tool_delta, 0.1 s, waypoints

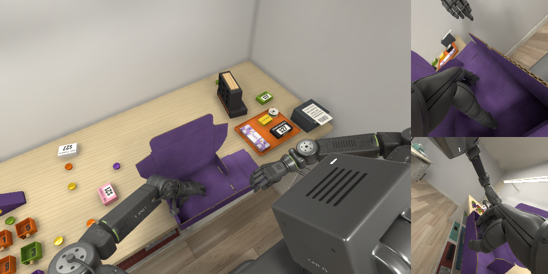R 177 758 364, -48 85 -22, -78 -53 -34, 35, tips 13 16 104, 18 63 105, 3 63 105, -10 64 102, -23 65 92. L -64 844 362, -2 100 -2, -87 -3 -49, 81, tips 12 11 103, 18 -89 104, 3 -90 105, -11 -90 102, -23 -87 86. Base. Camera 865, -1 79 62, 100 2 0

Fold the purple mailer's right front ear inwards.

R501500501501500500499t500500500l500500500 L500500512501497499500t500500500i500500500m500500500l500499500 B500500500
